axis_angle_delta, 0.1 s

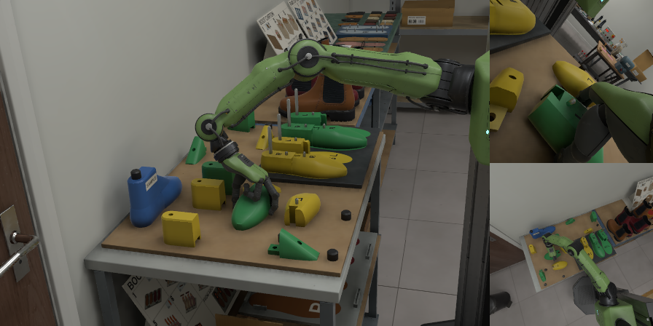R 450 -484 30, 16 5 -99, -32 95 0, 76, tips 15 3 125, 24 93 125, 6 96 125, -10 40 59. Base. Camera 1495 349 746, -71 -58 -41, -61 79 -7

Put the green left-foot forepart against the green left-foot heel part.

position: -0.1 -0.1 0.8; rotation: 0.98 0.11 0.14 0.2; gripper: 6.1; thumb: 0.3 4.9 -0.9; index: -0.2 -2.7 -0.1; middle: 0.0 -2.7 -0.4; ring: 0.0 0.1 -0.2
base: 0.0 0.0 0.0
